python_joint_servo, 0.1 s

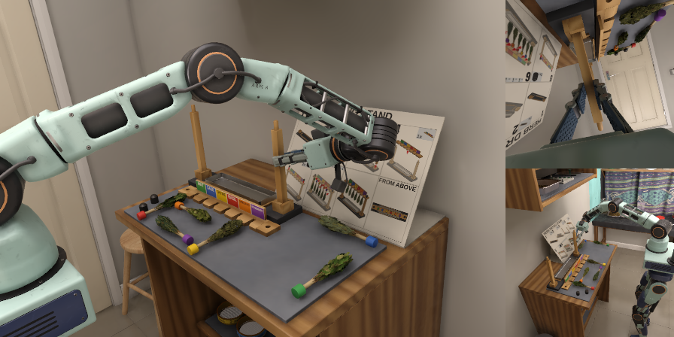R joints 17 69 -8 55 69 98 49, 645 28 176, 1 94 -34, -100 1 0, 19. Torso joints 447. Base. Camera -26 -653 529, 60 72 -36, 74 -67 -10
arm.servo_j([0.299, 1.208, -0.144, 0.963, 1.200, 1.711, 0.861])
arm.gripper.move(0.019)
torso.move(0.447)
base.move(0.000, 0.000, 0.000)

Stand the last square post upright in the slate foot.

arm.servo_j([0.300, 1.212, -0.142, 0.952, 1.195, 1.719, 0.864])
arm.gripper.move(0.030)
